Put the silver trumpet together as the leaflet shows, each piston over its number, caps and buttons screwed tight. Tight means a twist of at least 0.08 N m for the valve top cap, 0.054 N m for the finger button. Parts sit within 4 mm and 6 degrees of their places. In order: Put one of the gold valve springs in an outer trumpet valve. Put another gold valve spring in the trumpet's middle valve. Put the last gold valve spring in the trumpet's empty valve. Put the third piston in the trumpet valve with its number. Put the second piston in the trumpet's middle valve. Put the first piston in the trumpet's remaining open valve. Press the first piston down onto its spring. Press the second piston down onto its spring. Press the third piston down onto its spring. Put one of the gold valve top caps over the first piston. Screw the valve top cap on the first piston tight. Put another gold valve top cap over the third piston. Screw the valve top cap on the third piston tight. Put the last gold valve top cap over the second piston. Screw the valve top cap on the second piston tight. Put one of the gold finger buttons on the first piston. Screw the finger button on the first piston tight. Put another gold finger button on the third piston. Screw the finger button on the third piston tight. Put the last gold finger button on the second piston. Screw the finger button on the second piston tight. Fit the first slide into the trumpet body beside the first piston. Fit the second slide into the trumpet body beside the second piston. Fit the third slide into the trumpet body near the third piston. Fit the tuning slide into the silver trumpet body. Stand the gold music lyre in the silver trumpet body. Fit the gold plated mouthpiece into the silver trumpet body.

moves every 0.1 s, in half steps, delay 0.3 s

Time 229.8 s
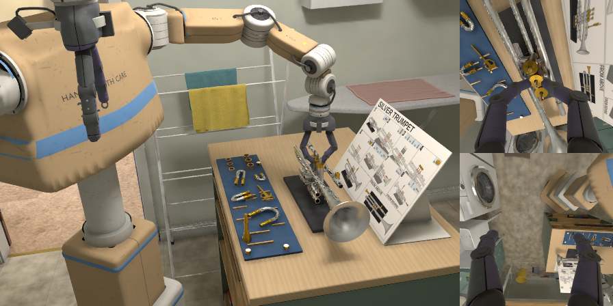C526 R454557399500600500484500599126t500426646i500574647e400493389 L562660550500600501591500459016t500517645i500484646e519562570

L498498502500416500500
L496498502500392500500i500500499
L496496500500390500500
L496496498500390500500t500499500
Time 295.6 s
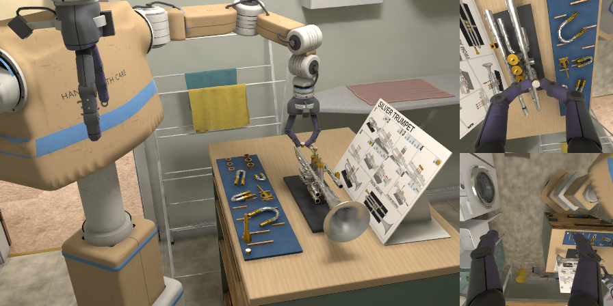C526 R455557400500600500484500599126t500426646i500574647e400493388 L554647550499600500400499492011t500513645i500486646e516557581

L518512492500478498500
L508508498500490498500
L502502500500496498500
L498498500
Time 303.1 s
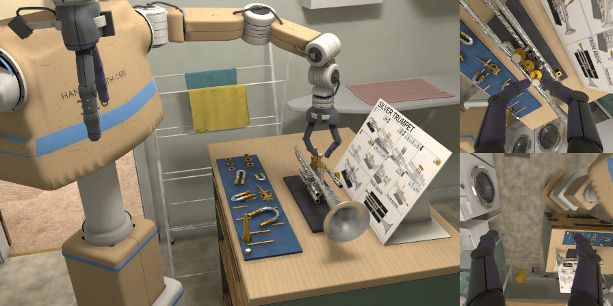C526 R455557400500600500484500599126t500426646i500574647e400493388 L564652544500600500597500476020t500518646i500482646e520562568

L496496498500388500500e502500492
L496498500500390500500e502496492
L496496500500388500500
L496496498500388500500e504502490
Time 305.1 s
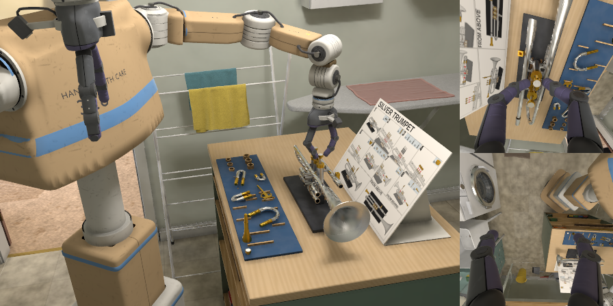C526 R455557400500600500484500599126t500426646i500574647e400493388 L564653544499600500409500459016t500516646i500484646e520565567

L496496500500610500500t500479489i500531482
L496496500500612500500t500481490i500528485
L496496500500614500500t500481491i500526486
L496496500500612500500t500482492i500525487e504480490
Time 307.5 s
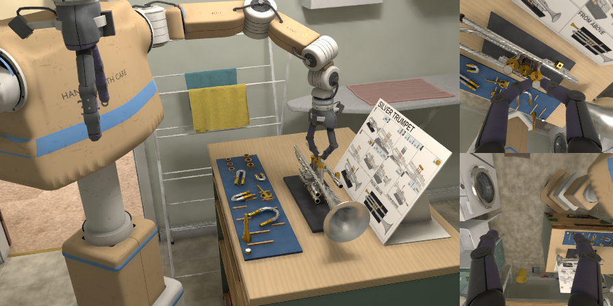C526 R455557400500600500484500599126t500426646i500574647e400493388 L564654544500600500546500411010t500513645i500487646e521556566

L496496500500564500500
L496496500500522500500
L496496500500504500500
hold
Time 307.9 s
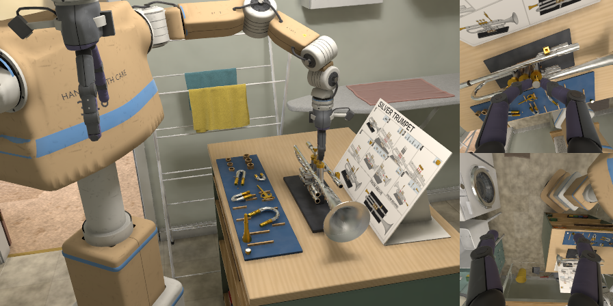C526 R455557400500600500484500599126t500426646i500574647e400493389 L563653544500600500472500404010t500513645i500487646e521555566

hold
L496494500500504500500t500489495i500516493
L496492500500500500500t500496499i500506498
L496490498500458500500t500501500i500499500
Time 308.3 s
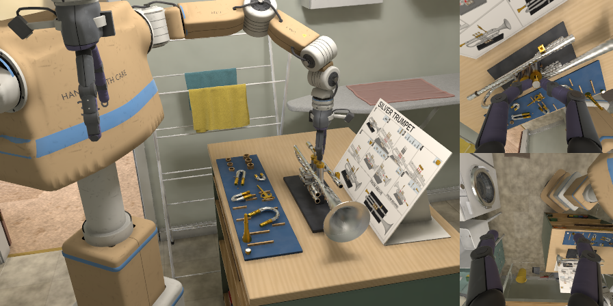C526 R455557400500600500484500599126t500426646i500574647e400493389 L563653544500600500467500405010t500513645i500487646e521554565

L496490498500414500500t500503500i500497500
L496494500500392500500
L498496500500388500500
L496498500500386500500i500499500
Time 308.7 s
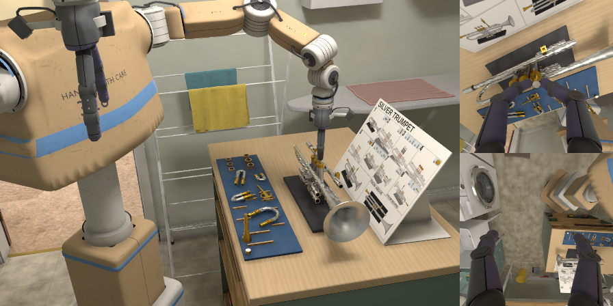C526 R455557400500600500484500599126t500426646i500574647e400493388 L563652544500600500496500400015t500516646i500485646e521555566

L496496500502388500500t500501500i500498500
L496496500502390500500
L496498498500390500500t500502500
L496498500500386500500
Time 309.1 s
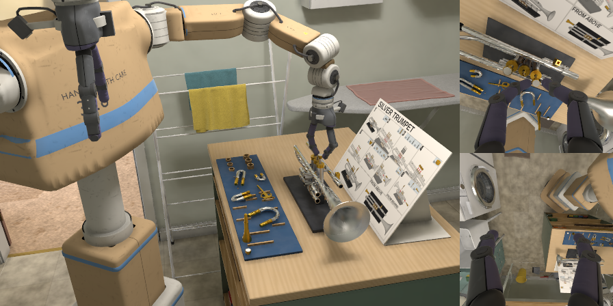C526 R455557400500600500484500599126t500426646i500574647e400493389 L564652544500600500572500431017t500517645i500483646e520559567

L496496500500388500500i500499501e500508494
L494496500500388500500
L496496498500386500500e502500492
L496498498502388500500t500500501e500496488
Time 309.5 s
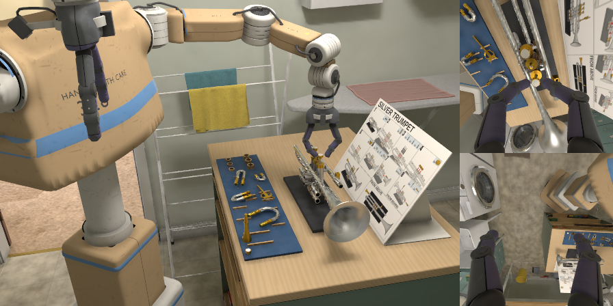C526 R455557400500600500484500599126t500426646i500574647e400493388 L564652544500600500600500506021t500519645i500482646e520562568

L496496498502390500500
L496496498500388500500e500500492
L496496500500388500500
L496496500500388500500e502500492
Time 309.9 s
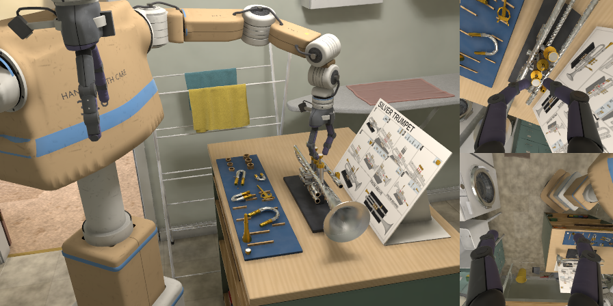C526 R455557400500600500484500599126t500426646i500574647e400493388 L564652544500600500562500578022t500519646i500481647e520562568

L496496500500386500500e502498492
L496496500500386498500e504496496
L496496498500388500500
L496496500500390500500e502502492
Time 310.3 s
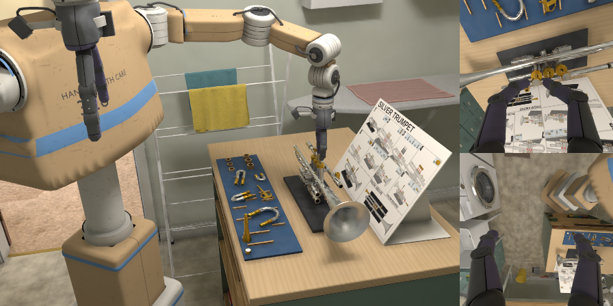C526 R455557400500600500483500599126t500426646i500574647e400493388 L564652544500600500483500599021t500519646i500481647e520562567

L496496500500390500500
L496496500500388500500e502500492
L494498500500388500500
L496496498500388498500e502502496
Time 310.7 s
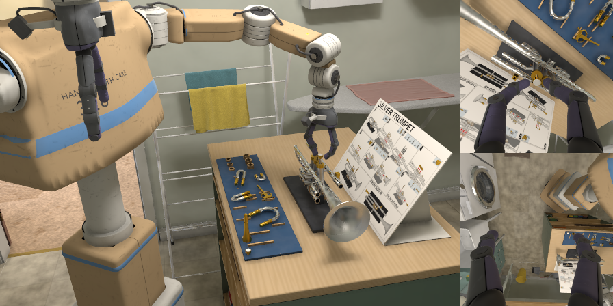C526 R455557400500600500484500599126t500426646i500574647e400493388 L564652544500600500416500554021t500519646i500481647e520562567

L496498500500394500500
L496500500500426500500
L494504500500460500500t500494500i500506500
L496502500500490500500
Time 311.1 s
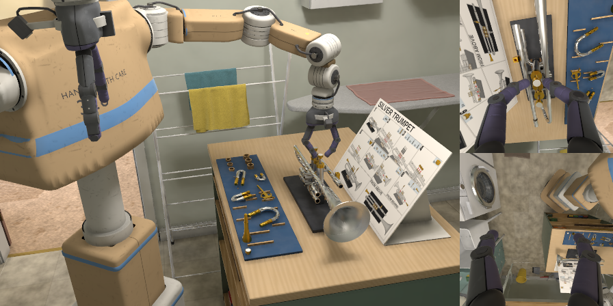C526 R455557400500600500484500599126t500426646i500574647e400493388 L564652544500600500403500476021t500519646i500481647e520563568

L496498500500512500500t500496499i500505499
L496496498500552500500t500491496i500514494
L496496498500590498500t500491496i500514494
L496496500500610498500e506482494
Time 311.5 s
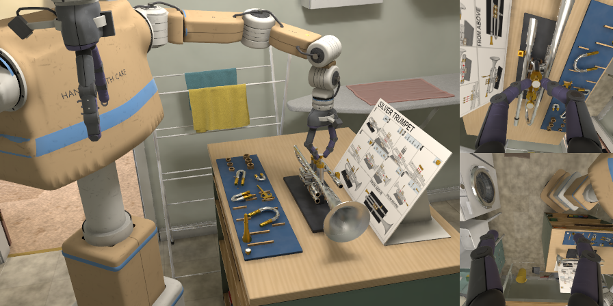C526 R455557400500600500484500599126t500426646i500574647e400493388 L564653544499600500407499463013t500515647i500485647e520564567

L496496500500612500500t500490496i500514494
L496496500500610500500i500515494
L496496500500612500500t500489496i500516494
L496496500500612500500
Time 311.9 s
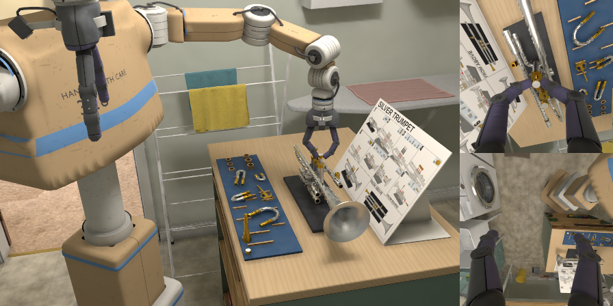C526 R455557400500600500484500599126t500426646i500574647e400493388 L563654544500600500407500536011t500514646i500486646e520561567

L496496500500614500500
L496496498500610500500t500490496i500515494
L496496498500612500500t500492497i500514495
L496496500500610498500i500512495e502494496
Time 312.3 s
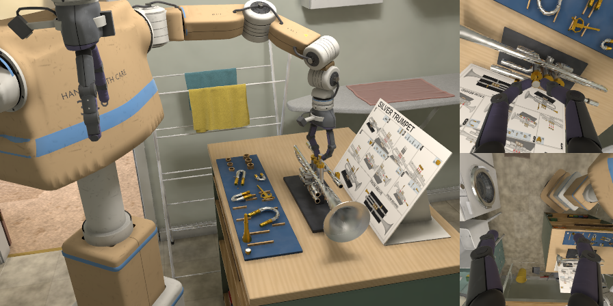C526 R455557400500600500484500599126t500426646i500574647e400493388 L563654544500600500464500593011t500513646i500486647e520558566

L496496500500610498500t500493497e500500498
L496496498500612500500i500511496e504508494
L496496498500612500500t500494497i500510496
L496496500500610500500e502498492
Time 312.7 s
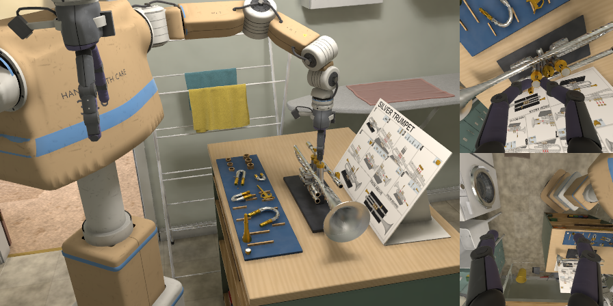C526 R455557400500600500484500599126t500426646i500574647e400492388 L563654544500600500554500584011t500514646i500486647e520556566

L496496500500612500500t500493497e504500492
L496496500500614500500t500491497i500512495e502506494
L496496498500612500500i500514494
L496496498500612498500t500490496e502502496
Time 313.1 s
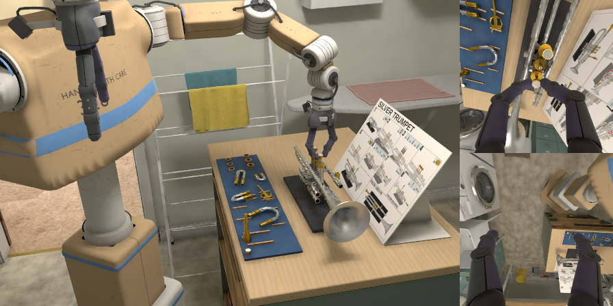C526 R455557400500600500484500599126t500426646i500574647e400493388 L563654544500600500599500517011t500514646i500486647e521556566

L496494500500612498500t500491496e500504498
L496496500500610500500i500513495
L496496500500614500500e502502492
L496496498500612500500
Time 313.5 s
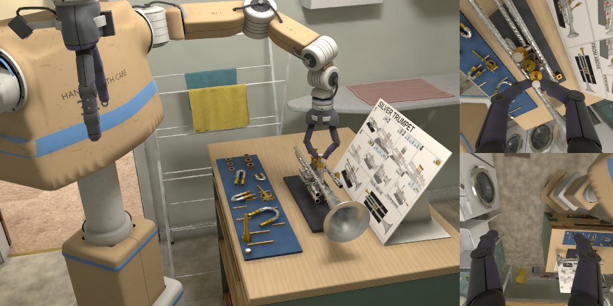C526 R455557400500600500484500599126t500426646i500574647e400493388 L563654544500600500585500447011t500514646i500486646e520556567

L496496500500612500500e502504492
L496494500500612500500
L496496500500604500500e504498492
L496496500500566498500
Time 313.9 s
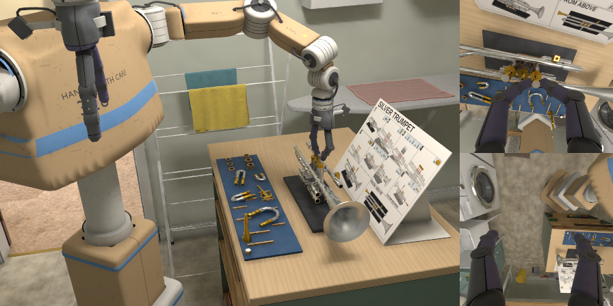C526 R455557400500600500484500599126t500426646i500574647e400493388 L563654544499600500507500400011t500514646i500486647e521556566

L496496500500524498500
L496494500500504500500
L496496500
hold
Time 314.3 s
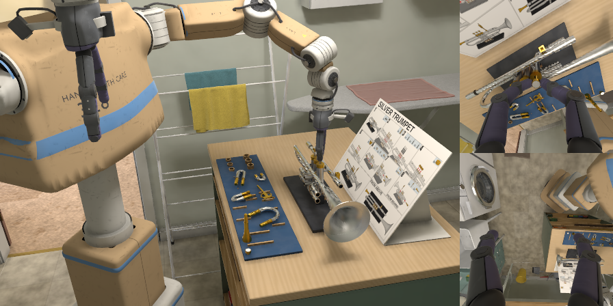C526 R455557400500600500484500599126t500426646i500574647e400493389 L563654544500600500468500405011t500514646i500486647e521555566

L496496500500500500500t500494498i500510496
L496494500500504500500t500498499i500503499
L496492500500500500500t500501500i500499500
L496492500500460500500t500503500i500497500
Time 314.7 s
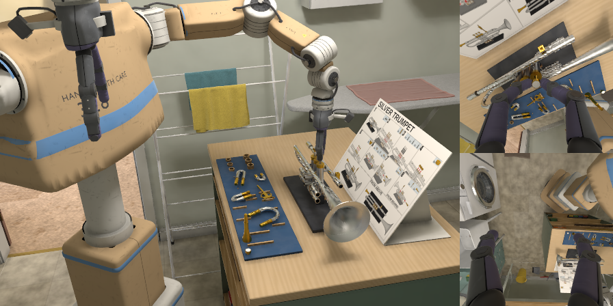C526 R455557400500600500484500599126t500426646i500574647e400493389 L563653544500600500468500405011t500514646i500486647e521555566

L496492500500414500500t500503500i500496500
L496494498500394500500
L498496500500386498500
L496496500500386500500t500501500
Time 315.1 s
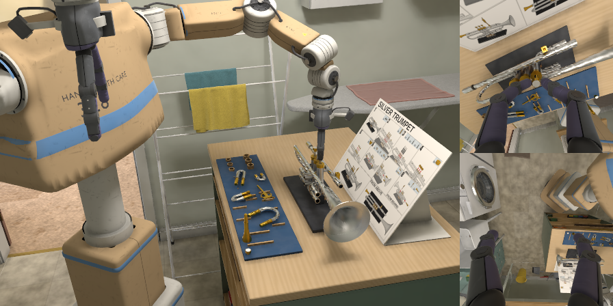C526 R455557400500600500484500599126t500426646i500574647e400493389 L563653544500600500506500400018t500517646i500483647e520556567

L496496500500388500500
L496496498500386500500t500501500
L496498498500388500500
L496498500500388500500
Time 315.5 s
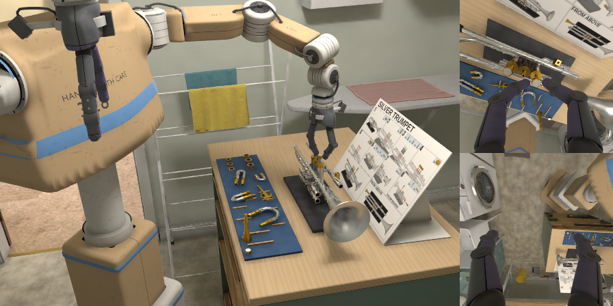C526 R455557400500600500484500599126t500426646i500574647e400493389 L564652544500600500572500431020t500518646i500481647e520560568

L496496500500390500500e504502492
L496496500500388500500
L496496498500386500500e502502492
L494498500500390500500e504498492
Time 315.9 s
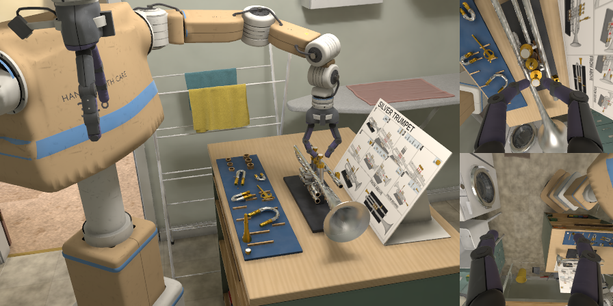C526 R455557400500600500484500599126t500426646i500574647e400493389 L564652544500600500598500517021t500519646i500481647e520562568

L496494500500388500500
L496496498500388500500e504500490
L496498500500390500500
L496496500500386500500e502498492
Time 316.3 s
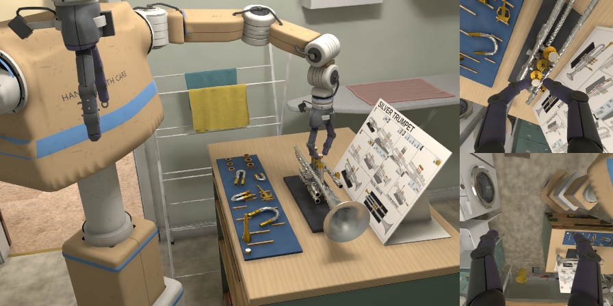C526 R455557400500600500483500599126t500426646i500574647e400493389 L563652544500600500554500584021t500519646i500481647e520562568

L494496500500386500500
L496496498500390500500e502498490
L496498500500388500500
L498494498500386500500e500500490
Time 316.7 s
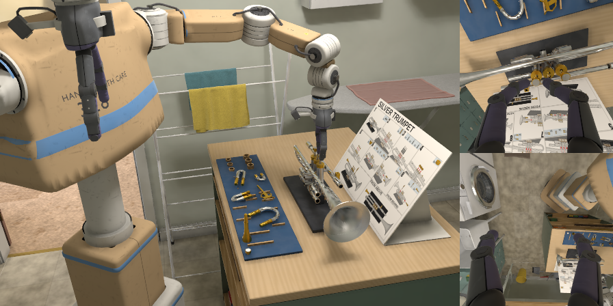C526 R455557400500600500484500599126t500426646i500574647e400493389 L564652544500600500483500599021t500519646i500481647e520562568

L496496500500388500500e500496492
L496496500500390500500
L494496500500388500500e502502494
L496498500500390500500
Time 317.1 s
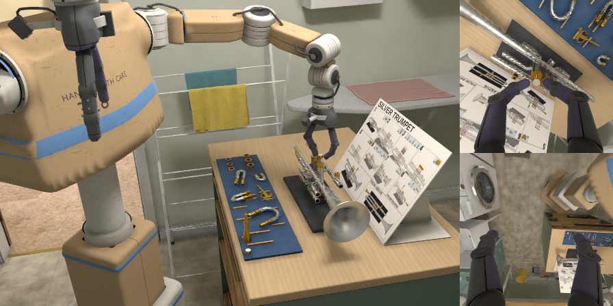C526 R455557400500600500484500599126t500426646i500574647e400493389 L564652544500600500416500554021t500519646i500481647e520562568

L496496498500394500500
L494502500500424500500
L496504500500460498500t500495500i500506500
L496502500500488498500
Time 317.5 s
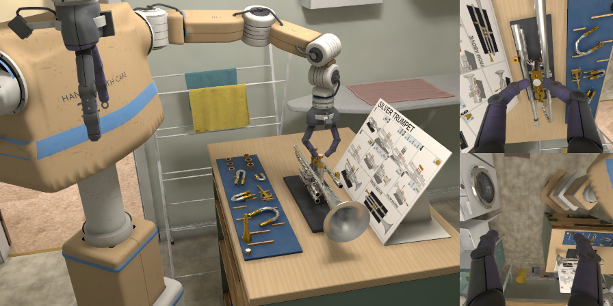C526 R455557400500600500484500599126t500426646i500574647e400493389 L564652544499600500403499476021t500519646i500481647e520563568

L496498498500512500500t500499500i500502500
L496496500500552500500t500494497i500510496e504488490
L498496498500590500500t500488495i500517492
L496496498500608500500t500486494i500520491
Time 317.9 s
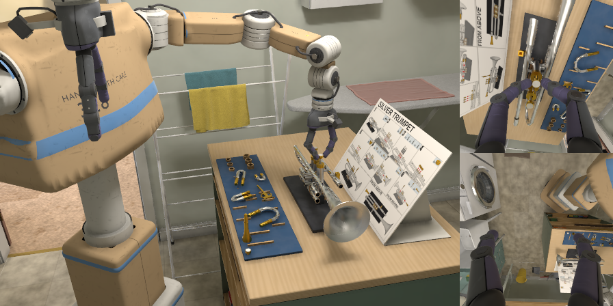C526 R455557400500600500484500599126t500426646i500574647e400493389 L563654544500600500407500463014t500516646i500485647e520564568

L496496500500612500500t500485494i500521490
L496496500500612500500
L496496500500614500500
L496496500500612500500e506480488
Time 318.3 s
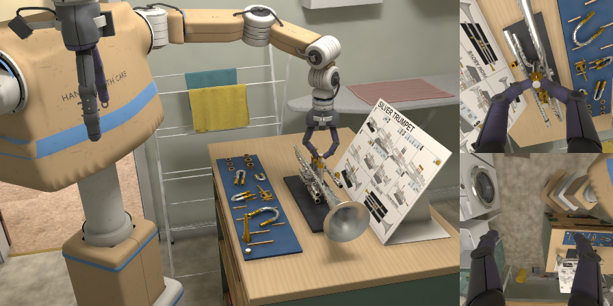C526 R455557400500600500484500599126t500426646i500574647e400493389 L564654544500600500410500545010t500514645i500487646e520561567

L496496500500614500500
L496494500500614500500t500487494i500520491
L496494500500612500500e502494492
L496496498500610500500e502506494
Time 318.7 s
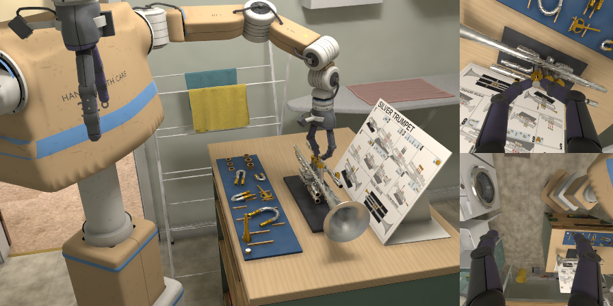C526 R455557400500600500484500599126t500426646i500574647e400493389 L564654544500600500474500597010t500513645i500487646e521557566

L496496500500612500500
L496496500500612500500i500519492e500506494
L496496498500610500500t500488495
L496498500500610500500e502504494
